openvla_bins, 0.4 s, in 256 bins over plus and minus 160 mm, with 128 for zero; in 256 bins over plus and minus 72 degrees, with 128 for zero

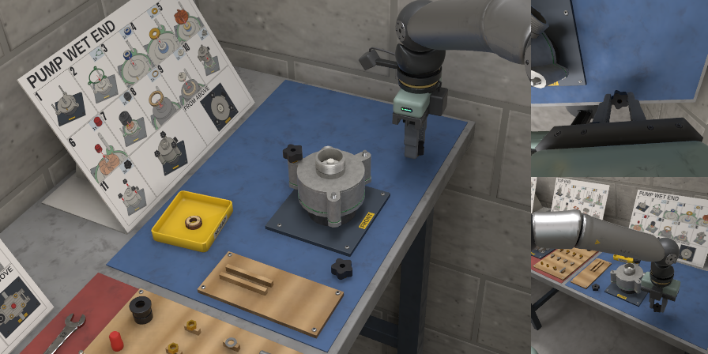R 252 -55 1301, 7 78 63, 45 -59 67, 28. Camera 1714, -8 -78 -62

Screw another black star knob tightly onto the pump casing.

112 107 99 122 70 81 0
